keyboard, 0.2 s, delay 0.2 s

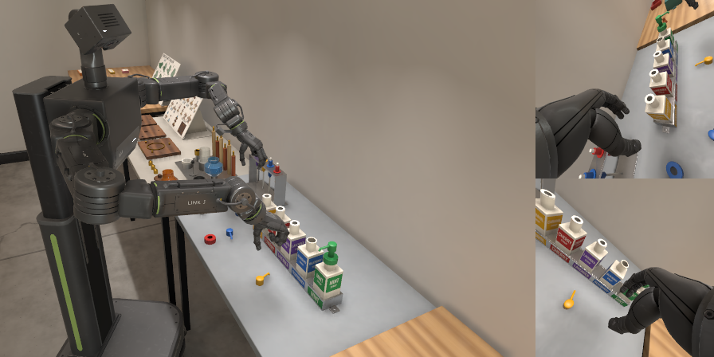R 27 637 871, 0 100 0, 90 0 44, 44, tips 12 11 105, 20 68 105, 5 68 105, -8 33 55, -18 32 50. L -33 597 1274, 0 100 0, -95 0 31, 45, tips 12 -11 104, 20 -68 105, 5 -68 106, -8 -34 55, -18 -33 50. Base. Camera 829, 2 45 89, 100 -4 0

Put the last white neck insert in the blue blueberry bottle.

R> w1 B -9 3 6.9
